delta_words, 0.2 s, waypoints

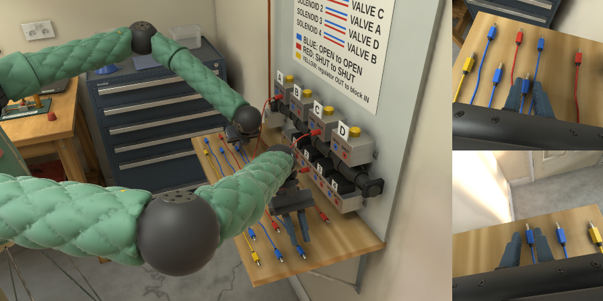R 140 714 672, 18 77 -62, -96 0 -29, 23. L -7 714 1168, -19 76 62, 96 1 28, 19. Base. Camera 757, -4 54 84, 100 7 0

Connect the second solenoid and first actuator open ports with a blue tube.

R right 1 down 4 L down 6 tipright 1 B500500500
